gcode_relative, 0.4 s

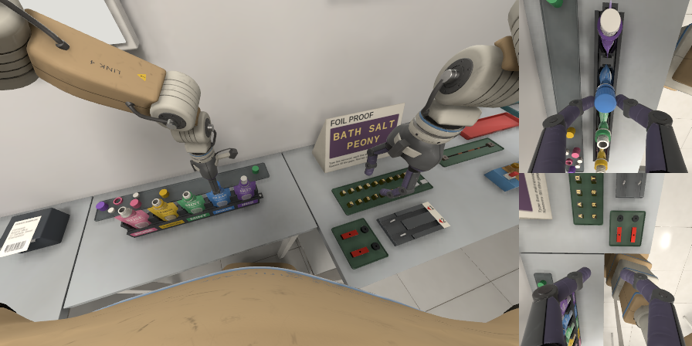R 308 -279 300, 0 0 -100, -96 -26 0, 41, tips 0 -29 146, 0 28 147. L 377 143 164, 0 1 -100, -92 -38 0, 25, tips 0 21 146, 0 -21 146. Base. Head 0 55. Camera 89 -1 644, 57 0 -82, 0 -100 0

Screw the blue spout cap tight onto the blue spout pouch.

T1 G91 G1 X0.0 Y0.0 Z0.0 A0.0 B0.0 C0.0 S40.8
T2 G91 G1 X0.2 Y-0.1 Z0.5 A-0.1 B0.1 C37.3 S39.9
T2 M100 (thumb) 0.0 9.5 0.7
T2 M100 (index) 0.0 -9.4 0.8
